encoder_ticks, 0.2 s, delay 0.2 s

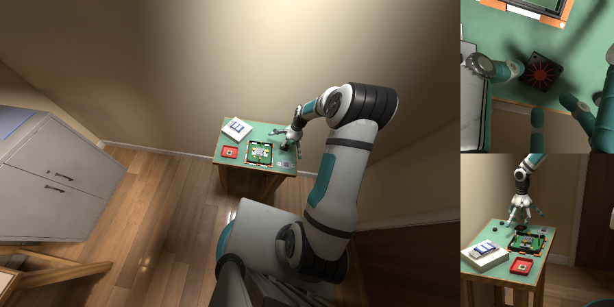R joints -4 45 95 0 40 34, 624 42 52, -1 0 -100, 86 -50 -1, 58, tips 0 -38 147, 113 -37 129, 22 30 146, -22 30 146, -112 -36 129. Torso joints 704. Camera 7 208 834, 48 16 -86, 31 -95 0
2002,2563,3131,2052,2502,2435,58,0,-38,147,113,-37,129,22,30,146,-22,30,146,-112,-36,129,704

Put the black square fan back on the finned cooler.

1999,2603,3125,2044,2463,2436,59,0,-37,146,113,-37,129,22,31,147,-22,30,146,-113,-36,130,704
